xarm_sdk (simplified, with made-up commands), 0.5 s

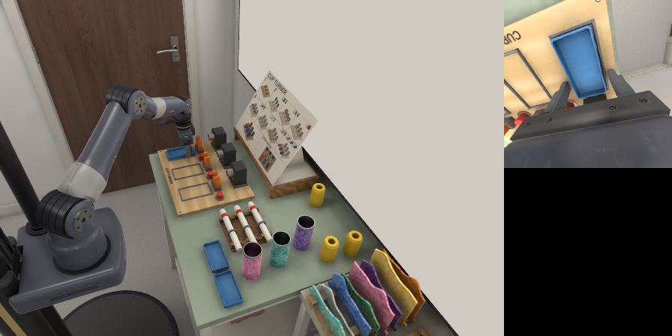R 484 445 37, 0 0 -100, 1 100 0, 74. Base. Camera 260 -776 977, 31 70 -65, 93 -37 5
arm.set_servo_cartesian([483.6, 445.2, 36.8, -179.8, 0.1, 179.5])
arm.set_gripper_position(571)
base.move(0.0, 0.0, 0.0)

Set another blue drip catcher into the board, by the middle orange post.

arm.set_servo_cartesian([480.1, 389.1, 63.1, -179.7, 0.1, 170.7])
